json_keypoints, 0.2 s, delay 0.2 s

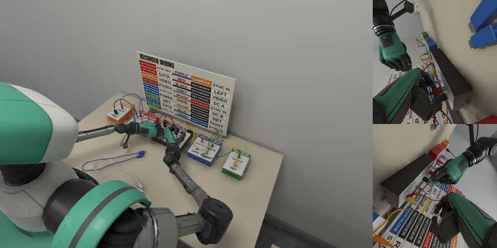R 597 -23 144, 99 -13 -8, 13 99 0, 0, tips 18 36 106, 19 58 107, 6 44 74, -10 40 66, -21 39 60. L 604 119 75, 90 -1 -44, 1 100 -1, 5, tips 18 -32 107, 18 -59 109, 6 -45 63, -10 -43 56, -22 -42 50. Base. Camera -26 -421 917, 61 36 -70, 50 -87 -1
{"right": {"points": [478.6, -7.4, 153.1, 595.9, -33.0, 143.7, 598.5, -13.2, 143.6], "thumb": [17.5, 36.2, 106.2], "index": [18.6, 58.2, 107.4], "middle": [6.4, 43.5, 74.2], "ring": [-9.7, 40.4, 66.2], "little": [-21.2, 39.0, 59.6]}, "left": {"points": [496.5, 120.2, 128.1, 604.4, 131.7, 75.2, 604.2, 106.4, 75.4], "thumb": [18.3, -31.9, 106.9], "index": [18.0, -59.5, 108.8], "middle": [6.4, -45.1, 62.7], "ring": [-10.5, -42.8, 55.5], "little": [-22.3, -41.5, 50.3]}, "base": [0.0, 0.0, 0.000]}

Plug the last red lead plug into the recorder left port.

{"right": {"points": [478.5, -7.4, 153.2, 595.8, -33.0, 143.7, 598.4, -13.2, 143.7], "thumb": [17.6, 36.2, 106.2], "index": [18.8, 57.7, 108.0], "middle": [6.3, 43.5, 74.2], "ring": [-9.7, 40.4, 65.4], "little": [-21.0, 39.1, 59.7]}, "left": {"points": [496.2, 120.4, 122.2, 603.8, 129.8, 68.7, 603.6, 109.8, 68.7], "thumb": [18.1, -36.2, 103.8], "index": [19.5, -51.9, 105.0], "middle": [6.4, -45.4, 62.8], "ring": [-10.4, -42.8, 55.9], "little": [-21.7, -41.5, 50.8]}}
